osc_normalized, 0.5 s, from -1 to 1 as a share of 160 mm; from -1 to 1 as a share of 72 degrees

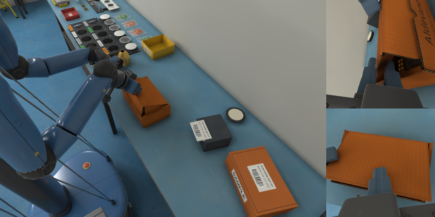R 441 -23 943, 54 21 -82, 36 -93 0, 0. L 461 89 908, 51 -82 -26, -36 8 -93, 18. Base. Camera 218 -615 1578, 32 55 -77, 87 -50 0

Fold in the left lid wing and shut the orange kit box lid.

[-0.070, -0.005, -0.168, -0.031, 0.085, -0.005, 0.99, -0.002, 0.238, 0.049, 0.000, 0.000, 0.000, 0.56, 0.000, 0.000, 0.000]
